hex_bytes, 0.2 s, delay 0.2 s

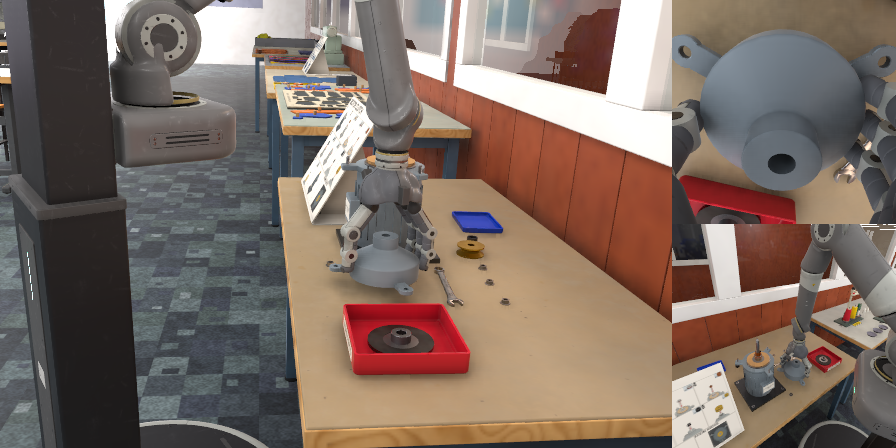R 109 430 1142, 0 100 0, 93 0 36, 125, tips 0 -76 177, 30 66 179, 0 72 178, -30 65 179. Base. Camera 488, 1 31 95, 100 -4 0

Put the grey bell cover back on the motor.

7FF8025DC7F48037B347B800800800800800800800800800800800800800800800
